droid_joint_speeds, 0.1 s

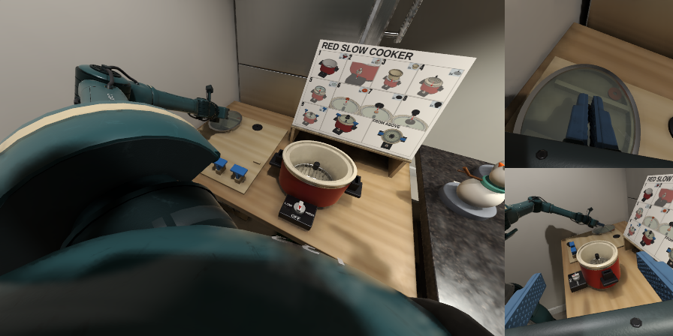R joints 58 26 -12 69 -64 103 -57, 521 -168 341, -17 97 -18, 99 17 0, 110. L joints 75 90 -109 76 -159 13 87, 451 717 63, 70 43 -57, 52 -85 0, 5. Torso joints 458. Base. Head 50 49. Camera 79 60 504, 42 51 -75, 77 -64 0

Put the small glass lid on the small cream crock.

[-0.01, 0.01, 0.01, 0.01, 0.01, 0.00, 0.00, 0.00, 0.11, 0.17, 0.17, 0.23, 0.76, 0.13, -0.92, 1.00, 0.001, 0.000, 0.000, 0.00, 0.00, 0.00]
